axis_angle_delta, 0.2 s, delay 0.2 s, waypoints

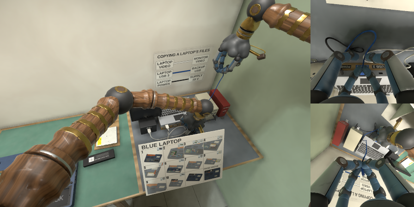R 745 -341 439, 12 12 -99, -1 99 12, 6, tips 0 -12 175, 9 0 174, 3 14 177, -13 -3 176. L 650 -223 54, 23 8 -97, -85 50 -16, 24, tips 0 26 179, 26 0 179, -7 -18 172, -18 -7 172. Base. Camera 116 -5 864, 68 0 -73, 0 -100 0

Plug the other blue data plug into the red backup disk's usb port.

right position: 0.1 0.0 -0.1; rotation: -0.90 0.44 0.05 0.1; gripper: 0.0; thumb: 0.0 0.8 -0.5; index: -1.2 0.0 -0.8; middle: -0.3 -1.8 -1.1; ring: 1.7 0.3 -1.0
left position: 0.2 0.1 0.2; rotation: -0.19 -0.61 -0.77 0.7; gripper: 2.1; thumb: 0.0 -0.8 -0.4; index: -1.3 0.0 -0.6; middle: 0.5 -0.1 0.2; ring: -0.1 0.4 0.2
base: 0.0 0.1 0.0
